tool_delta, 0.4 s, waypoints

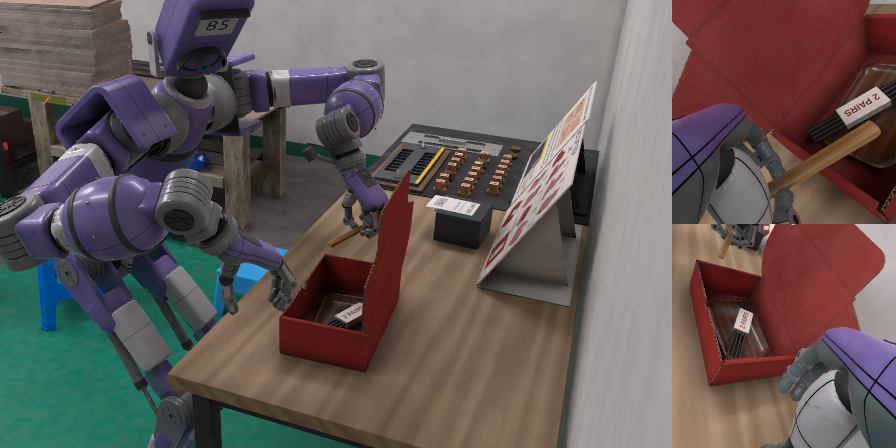R -107 591 946, 0 100 0, 88 0 47, 52, tips 15 14 124, 21 80 125, 4 80 125, -13 81 122. L 72 647 1304, -8 100 6, -75 -10 65, 1, tips 18 -34 106, 19 -57 107, 6 -44 63, -10 -42 56. Base. Camera 764, 2 43 90, 100 -4 0

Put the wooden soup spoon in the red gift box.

R500500500500500500501t500500500i500500500m500500500r500500500 L628449520499500486499t500494497i501507497m500499500r500499500 B500500500
